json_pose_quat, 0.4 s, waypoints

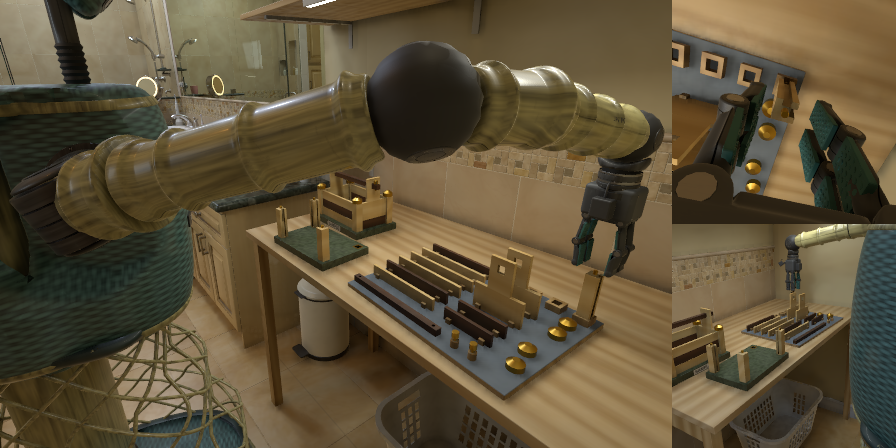R 946 -391 154, 0 0 -100, 27 -96 0, 44. Base. Camera 283 -859 491, 27 89 -36, 95 -30 -3
{"arm": {"position": [0.946, -0.391, 0.154], "rotation": [0.002, -0.991, -0.137, -0.002], "gripper": 0.044}, "base": [0.000, 0.000, 0.000]}

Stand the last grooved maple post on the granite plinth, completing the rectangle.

{"arm": {"position": [0.947, -0.392, 0.112]}}
